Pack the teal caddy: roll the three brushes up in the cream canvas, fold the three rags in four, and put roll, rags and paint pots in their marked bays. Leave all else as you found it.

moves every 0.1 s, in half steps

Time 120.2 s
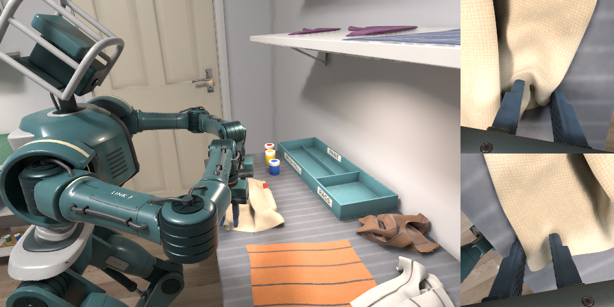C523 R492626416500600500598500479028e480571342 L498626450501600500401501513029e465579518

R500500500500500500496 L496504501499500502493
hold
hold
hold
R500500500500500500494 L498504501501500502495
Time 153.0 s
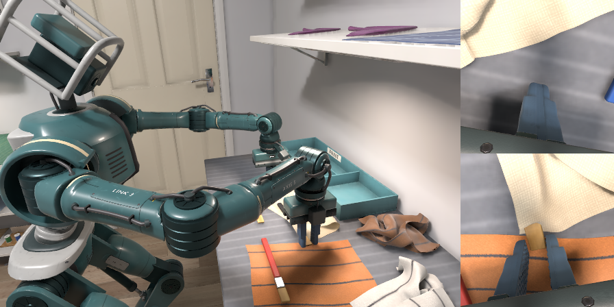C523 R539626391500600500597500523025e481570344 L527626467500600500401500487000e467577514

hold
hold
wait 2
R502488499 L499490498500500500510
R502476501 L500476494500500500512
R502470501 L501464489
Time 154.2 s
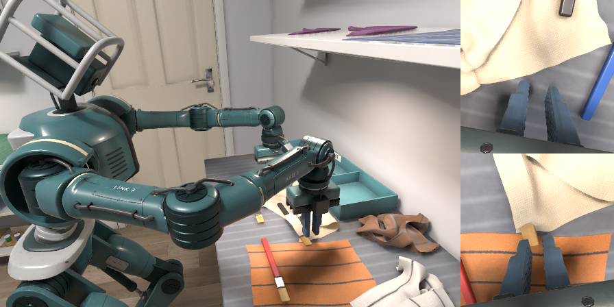C523 R542620394500600503597500523014e482568347 L528619454501600494401500484019e470574506

R511504517505500503495 L509496424486492496500
R511504516506500500496 L509498424487494498504
R511504516506500500500 L509498424487494498500
R510504514504500501497 L506498429487494498500
R507508510 L504508451491496498500
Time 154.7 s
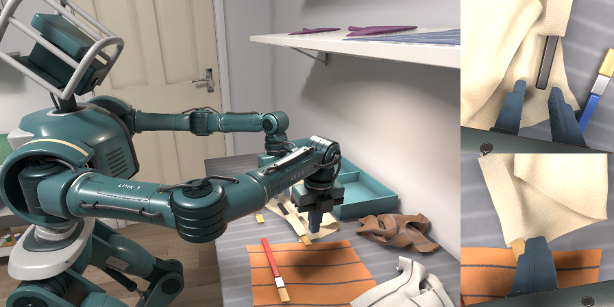C523 R545621398498600508597500523000e484569351 L530618433504598481403500478026e472575494

R503514503502500499500 L504516472
R499516498 L503520482
R499516498 L502520485
R500512500 L502516491
R500508500 L501510498
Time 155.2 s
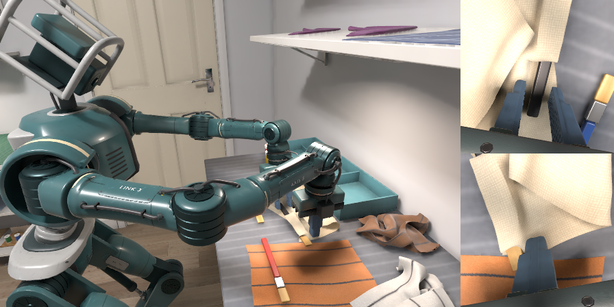C523 R545625398498600509597500523000e484571351 L531622428505598480403500477026e472577489

R500506500 L500508500
R500506500 L500508500
R500506500 L500508500
R500508500 L500506500
L500504500
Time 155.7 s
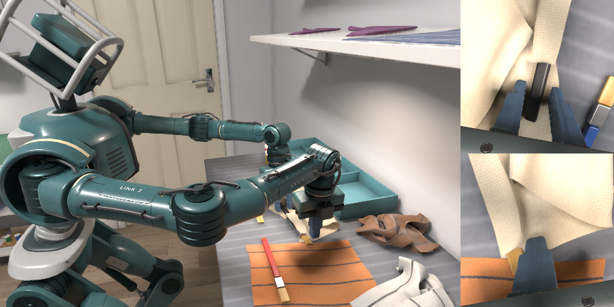C523 R545626399499600509597499523000e484571351 L531624428505598480403500477026e472578489

hold
hold
hold
hold
L500500500500500500494
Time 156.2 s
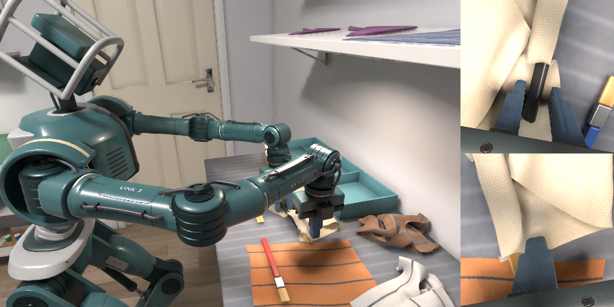C523 R545626399499600509597499523000e484571351 L531625428505598480403500477026e472578489

hold
L500502500500500500494
hold
L500500500500500500494
R499504498
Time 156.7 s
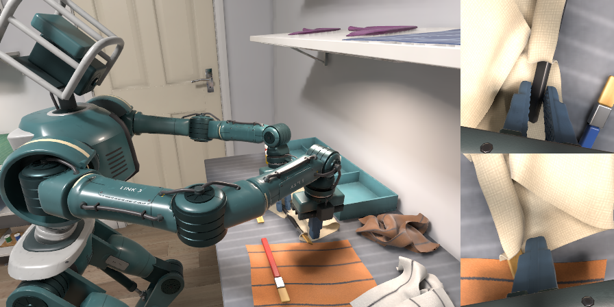C523 R545626399498600509597500523000e484572351 L531625428505598480403500477016e472578489

L502500501500500500494
hold
hold
L499500498
hold
L499500504
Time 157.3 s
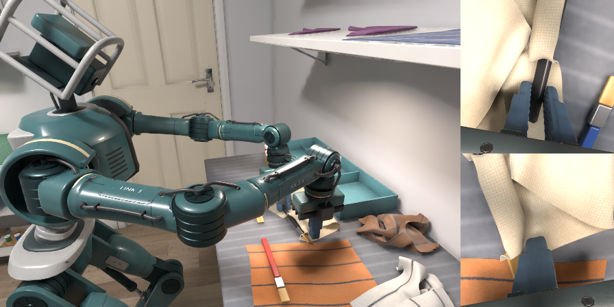C523 R545626399499600509597499523000e484572351 L531625428505598480403500477015e472578489

L498500509
L498500513
L495500512
L497500511
L498500513
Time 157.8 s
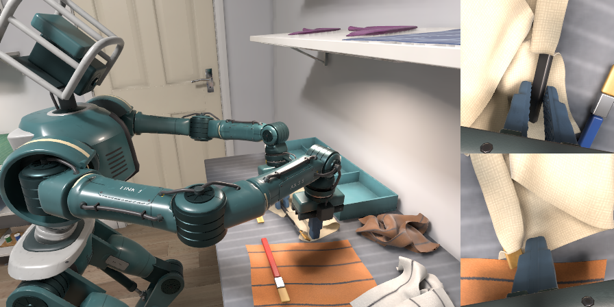C523 R545626399499600509597499523000e484572351 L530624431505598480403500477015e471579493

L498500513e499496517
L498500513
L498500513
L497502511
L497500511
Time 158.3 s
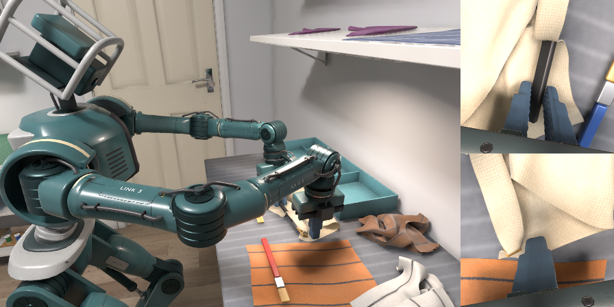C523 R545626399499600509597499523000e484572351 L529625435505598480403500477015e471579497

L498500513
L498500513
L497500511
L498500509
hold
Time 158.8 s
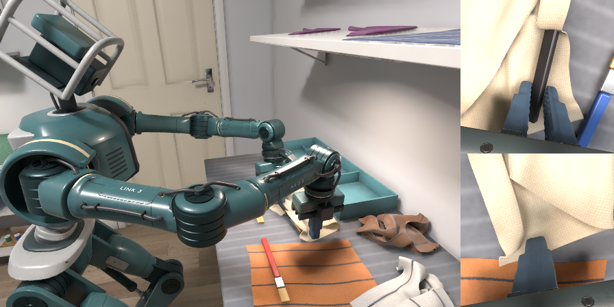C523 R545626399499600509597499523000e484572351 L528624438505598480403500477015e470579500

hold
hold
L502500499501506498500
L506500500500514494500
L509498502500516494500
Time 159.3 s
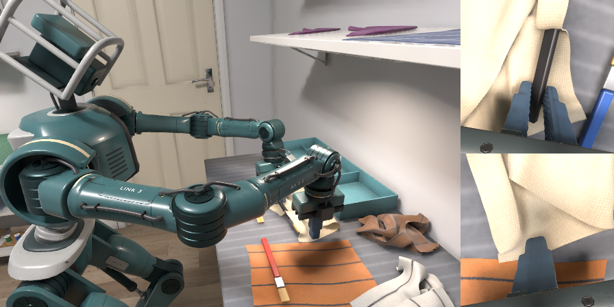C523 R545626399499600509597499523000e484572351 L529624438506598480401503484015e470579500

L507498502500516494500
L506498500502516493500
L508500500502516493500
L508500500500516492500
L507500502500516492500
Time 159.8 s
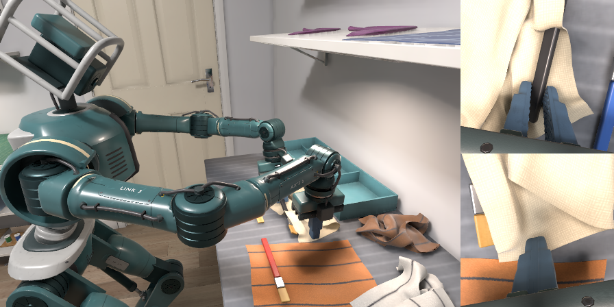C523 R545626399499600509597499523000e484572351 L531624438510597479400510499015e470579501

L506500500500514494500
L506500498500514494500
L506500498500516494500
L506502500498514494500
L506502498498514492500
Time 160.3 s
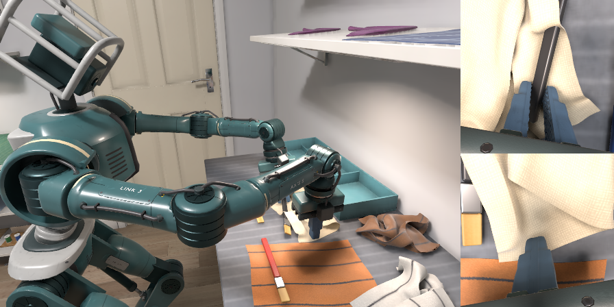C523 R545626399499600509597499523000e484572351 L533624438513597477402516512015e470579501

L506500498500514492500
L506500498500514494500
L506500498498514494500
L502500493499508496500
L499500488
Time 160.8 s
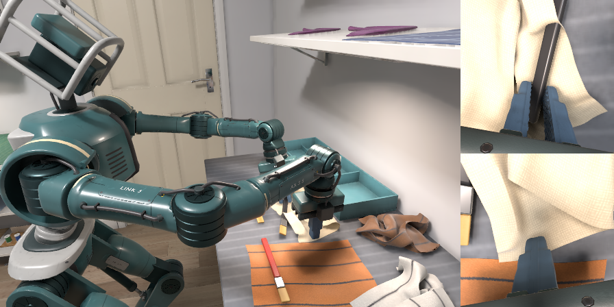C523 R545626399499600509597499523000e484572351 L534624437515596475405521523015e470580502

L495502483
L495502485
L497502484
L497500484
L495500485
